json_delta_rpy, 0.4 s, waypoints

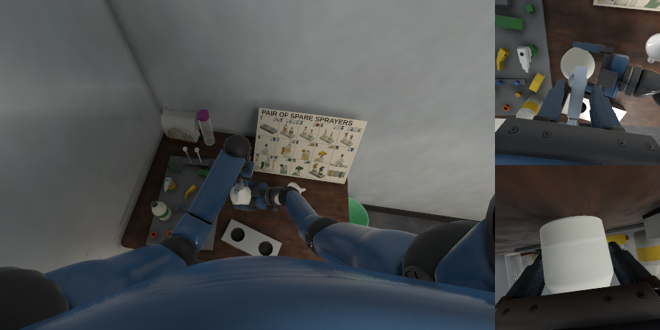R 456 -10 47, 28 84 -47, -95 32 0, 91. L 454 -13 202, 0 0 -100, -36 -93 0, 40. Base. Camera 94 -6 990, 47 -5 -88, -10 -100 0

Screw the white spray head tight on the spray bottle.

{"right": {"position": {"x": -0.5, "y": -0.2, "z": -0.2}, "rotation": {"roll": 0.0, "pitch": 0.0, "yaw": -2.5}, "grip": 0.87}, "left": {"position": {"x": 0.2, "y": 0.0, "z": 19.8}, "rotation": {"roll": 0.0, "pitch": 0.0, "yaw": 10.6}}, "base": {"forward": -0.2, "left": 0.2, "turn_left": 0.0}}
